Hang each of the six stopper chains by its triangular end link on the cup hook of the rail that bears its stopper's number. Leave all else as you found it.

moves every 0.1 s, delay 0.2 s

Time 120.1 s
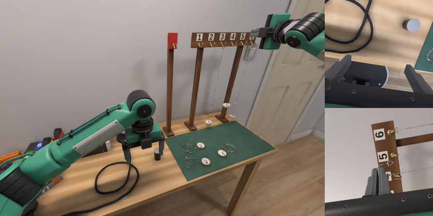C530 R595503421486504599501600496003e646541294 L484601339500600500593500536110e408584302

R496497504501500501500
R498498500
hold
hold
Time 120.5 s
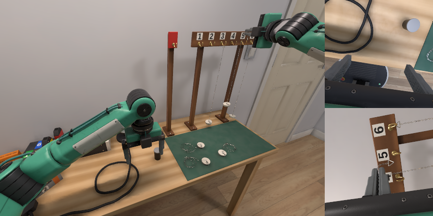C530 R592503426486503599500600497003e643535296 L484600339500600500593500536110e408584302

hold
hold
hold
hold
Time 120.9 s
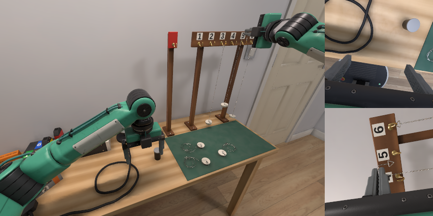C530 R592503426486503599500600497003e643535296 L484600339500600500593500536110e408584302

hold
hold
hold
hold
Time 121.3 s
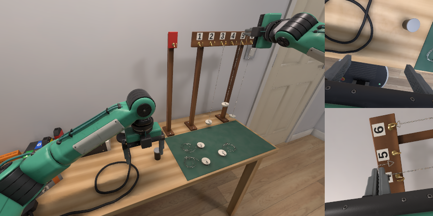C530 R592503426486503599500600497003e643535296 L484600339500600500593500536110e408584302

hold
hold
hold
R501496504
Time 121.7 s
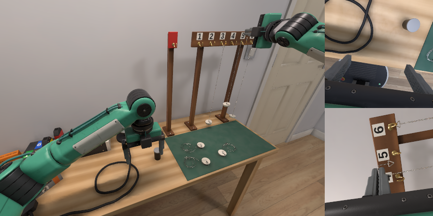C530 R592503426486503599500600497003e643535296 L484600339500600500593500536110e408584302

R502495511
R502496514
R501499513
R501503508
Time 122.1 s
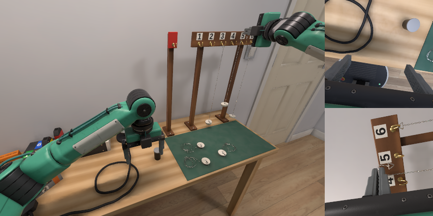C530 R593502429486503599500600497003e642532297 L484600339500600500593500536110e408584302

R499506503
R499506499
R500504497
R501501495
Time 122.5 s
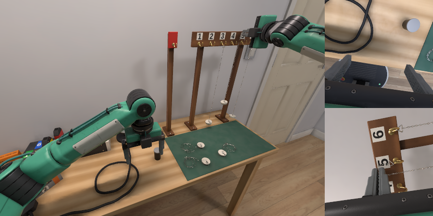C530 R593504433487503599500600497003e640530299 L484600339500600500593500536110e408584302

R502499493
R503498492
R503498491
R502499492
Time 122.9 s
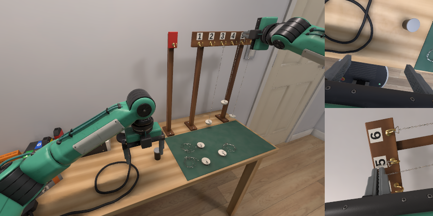C530 R594505431486503599500600497003e641532298 L484600339500600500593500536110e408584302

R501500494
R500505495
R500510495
R501514496
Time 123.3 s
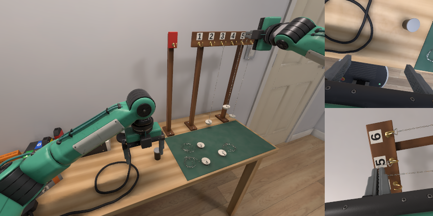C530 R595505429486503599500600497003e643535297 L484600339500600500593500536110e408584302

R500517498
R499521499
R498522500
R499521500
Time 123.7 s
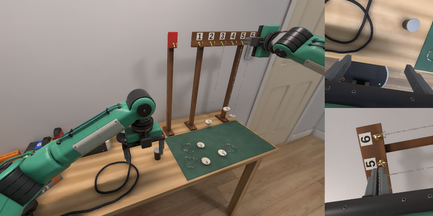C530 R595512428487503599500600497003e644540296 L484600339500600500593500536110e408584302

R499517500
R499511500
R499506500
R499502499
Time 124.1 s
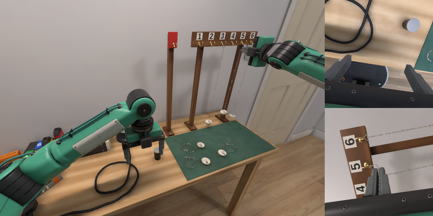C530 R595521429486503599500600497003e646545296 L484600339500600500593500536110e408584302

hold
hold
hold
hold
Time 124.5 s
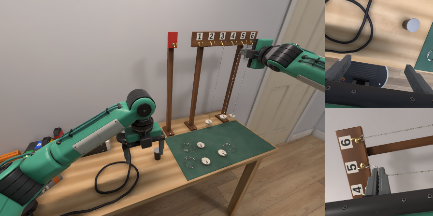C530 R595523429486503599500600497003e646546296 L484600339500600500593500536110e408584302

hold
R500497498
hold
hold
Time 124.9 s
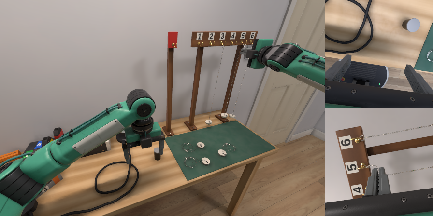C530 R595523429486503599500600497003e646546296 L484600339500600500593500536110e408584302

hold
hold
hold
hold
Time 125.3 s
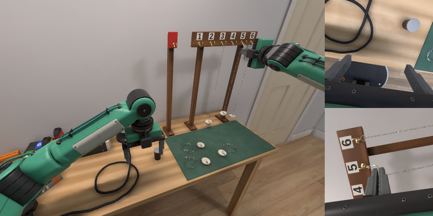C530 R595522429486503599500600497003e646546296 L484600339500600500593500536110e408584302

hold
hold
hold
hold
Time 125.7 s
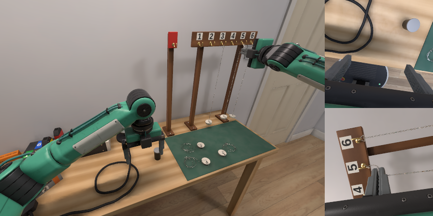C530 R595522429486503599500600497003e646546296 L484600339500600500593500536110e408584302

hold
hold
hold
hold
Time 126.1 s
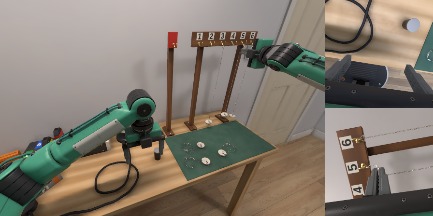C530 R595523429486503599500600497003e646546296 L484600339500600500593500536110e408584302

hold
hold
hold
hold
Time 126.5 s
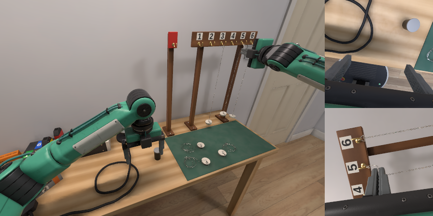C530 R595522429486503599500600497003e646546296 L484600339500600500593500536110e408584302

hold
hold
hold
hold
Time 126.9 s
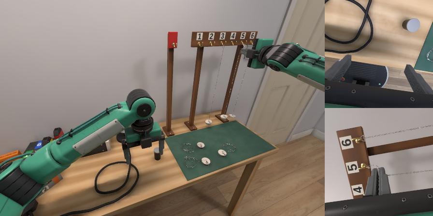C530 R595523429486503599500600497003e646546296 L484600339500600500593500536110e408584302

hold
hold
hold
hold
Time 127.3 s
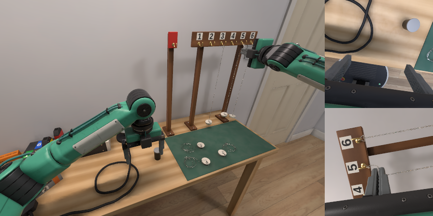C530 R595522429486503599500600497003e646546296 L484600339500600500593500536110e408584302

hold
hold
hold
hold
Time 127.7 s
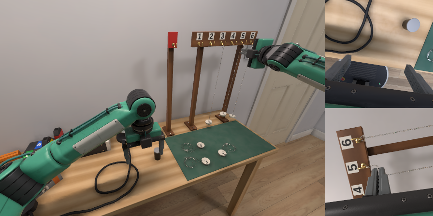C530 R595522429486503599500600497003e646546296 L484600339500600500593500536110e408584302

hold
hold
hold
hold
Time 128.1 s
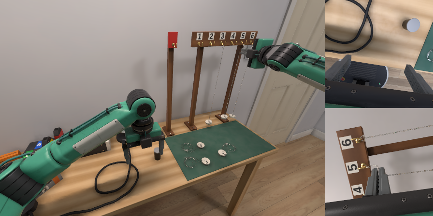C530 R595522429486503599500600497003e646546296 L484600339500600500593500536110e408584302

hold
hold
hold
hold
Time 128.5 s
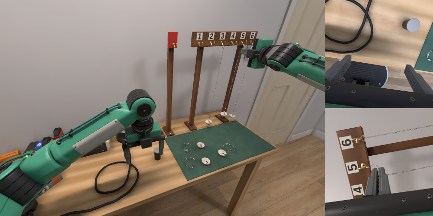C530 R595522429486503599500600497003e646546296 L484600339500600500593500536110e408584302

hold
hold
R500498498500500500522
R500498497
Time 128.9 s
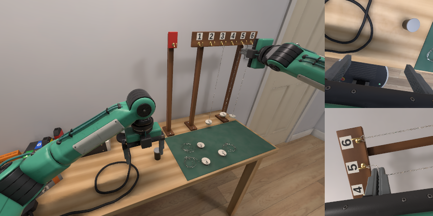C530 R595523429486503599500600497003e646546296 L484600339500600500593500536110e408584302

R501498494
R502499491
R503502485
R502506481
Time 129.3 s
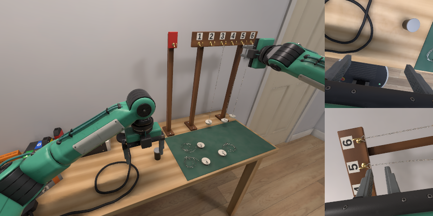C530 R596522428486503599500600497025e646547296 L484600339500600500593500536110e408584302

R500516479498500501500
R496527478493501504500
R493539477484502508500
R490547476476503513526
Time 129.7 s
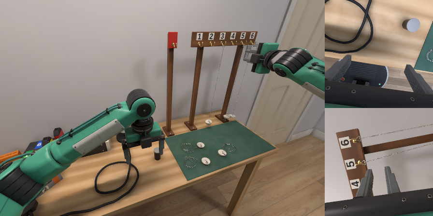C530 R596528421486506599499600494025e649557294 L484600339500600500593500536110e408584302

R489553475468505515500
R489559475463508516500
R489561475460512515500
R489562475460514514500e493460510
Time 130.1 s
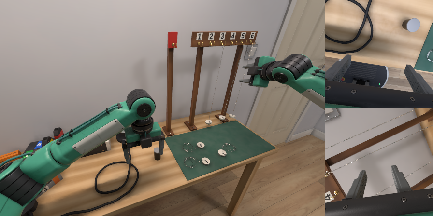C530 R592549411488540591479589459051e649565292 L484600339500600500593500536110e408584302

R489561476460517512500e489455514
R488562476461519510500
R488561476461520507500
R489561476463521504500
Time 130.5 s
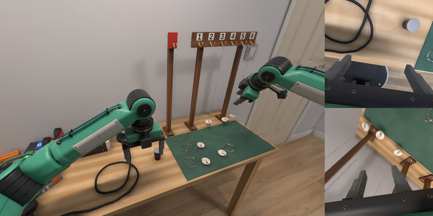C530 R588576401493582557452547426051e647551296 L484600339500600500593500536110e408584302

R489565475468522502500
R489568474475523501500
R491564476484520501500
R493555479492516500500
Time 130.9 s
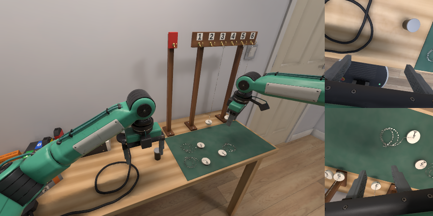C530 R583603391499599512427507432051e637535307 L484600339500600500593500536110e408584302

R495537485497510500500
R497520490499505500500
R499508495
hold
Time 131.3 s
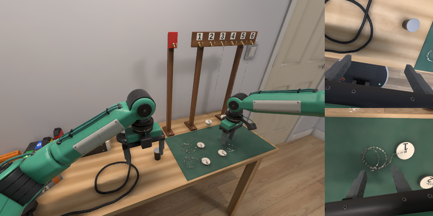C530 R581624383500600500414500448051e633536313 L484600339500600500593500536110e408584302

hold
hold
R499498499
hold
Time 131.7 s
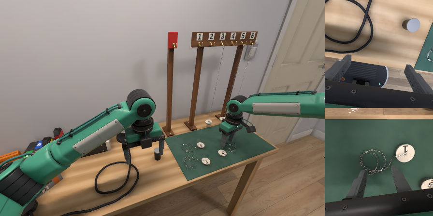C530 R581625383500600500414500449051e633536313 L484600339500600500593500536110e408584302

hold
hold
hold
hold
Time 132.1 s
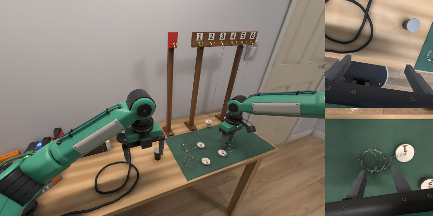C530 R581625383500600500414500449051e633536313 L484600339500600500593500536110e408584302

hold
hold
R500498499501500500462
R501499498
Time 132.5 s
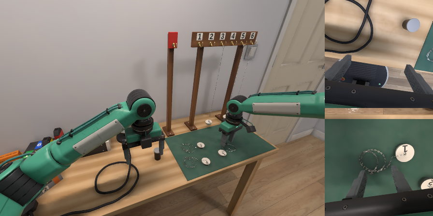C530 R581625383500600500414500449051e633536313 L484600339500600500593500536110e408584302

R501501496
R501502495500499500500
R502502494
R502502494500499500500
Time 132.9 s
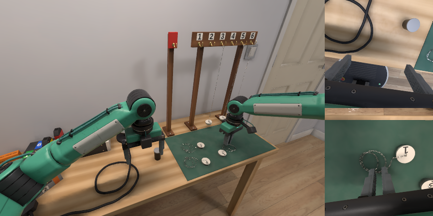C530 R581626382500600501414501449013e633537313 L484600339500600500593500536110e408584302

R502501495500499500500e504507498
R502501495500498500500e504507498
R502502495e503505498
R502502495500499500500e502503498
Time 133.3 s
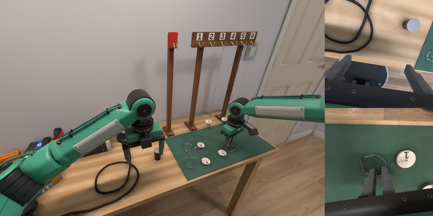C530 R582627380500600500415500447013e635539311 L484600339500600500593500536110e408584302

R502501495500499500500e502502498
R501502496
R500503498
R500504499
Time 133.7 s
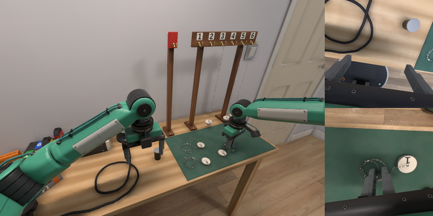C530 R583628379500600500416500446013e637541309 L484600339500600500593500536110e408584302

R500503499
R500503499
R499503499
R499504499
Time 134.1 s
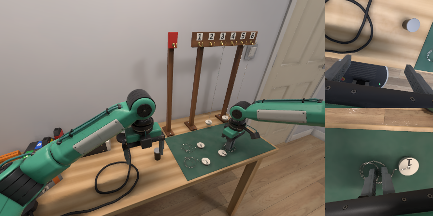C530 R583630379500600500416500446013e637541310 L484600339500600500593500536110e408584302

R500499499
hold
hold
hold
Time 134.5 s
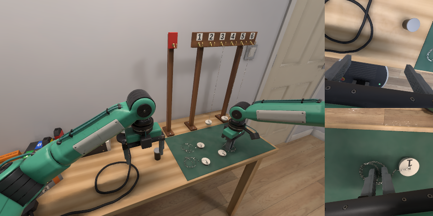C530 R583631379500600500416500446013e637541311 L484600339500600500593500536110e408584302

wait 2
R498499497501499500522
R497499496
R497499496
R497499496
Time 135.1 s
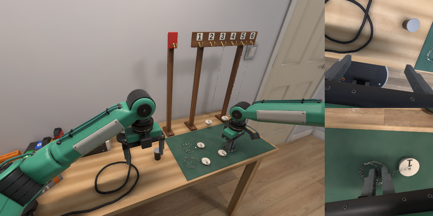C530 R583631378500600501416500445020e637541310 L484600339500600500593500536110e408584302

R497496497
R499493498
R501493500
R503497501
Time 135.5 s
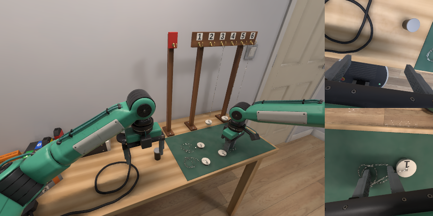C530 R582630377500600501416500445034e637541310 L484600339500600500593500536110e408584302

R503498501
hold
hold
R499499499500500500478
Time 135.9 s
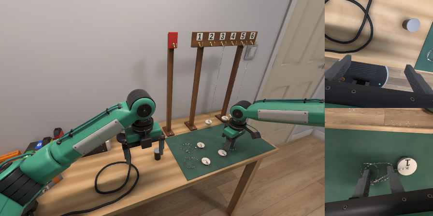C530 R583629378500600501417500445034e637541309 L484600339500600500593500536110e408584302

hold
hold
hold
R500499499
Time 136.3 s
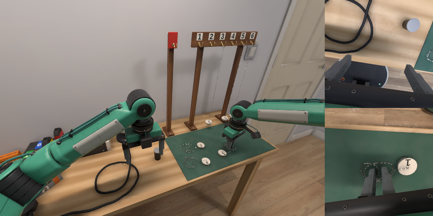C530 R583629378500600501417500445013e637541309 L484600339500600500593500536110e408584302

R500504499
R500508499
R500507499
hold
hold
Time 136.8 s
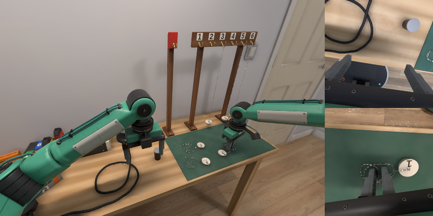C530 R583631378500600501417500445012e637541310 L484600339500600500593500536110e408584302

hold
R500500499500500500497
hold
R500500499500500500497
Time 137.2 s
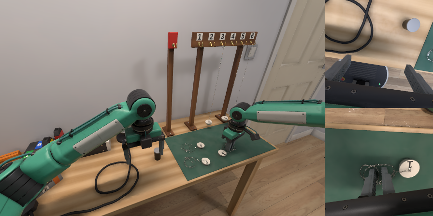C530 R583631378500600500417500445011e637541310 L484600339500600500593500536110e408584302

hold
R500500499501500499497
hold
R500500499500500500500
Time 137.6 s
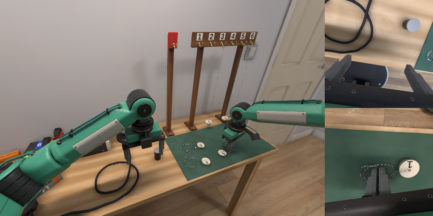C530 R583631378499600500417500445001e637541310 L484600339500600500593500536110e408584302

hold
hold
R500490507
R500478514501499500500
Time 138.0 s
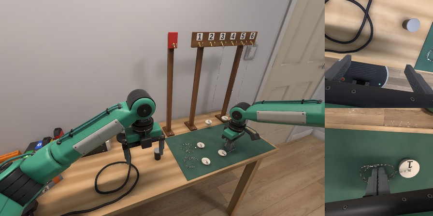C530 R583631378500600500417500445001e637541310 L484600339500600500593500536110e408584302

R499460513501496500500
R499446505502492500500
R496437497506483500500
R492435490511475499500
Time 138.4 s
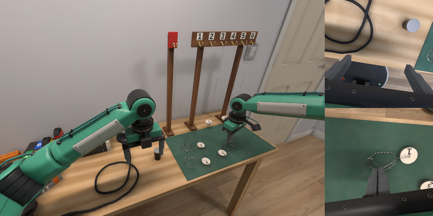C530 R583620383499600501419500442001e636538310 L484600339500600500593500536110e408584302

R488434484518468497500e522519472
R485434479524464495500e524535472
R483434477529463492500
R482434477532465489500
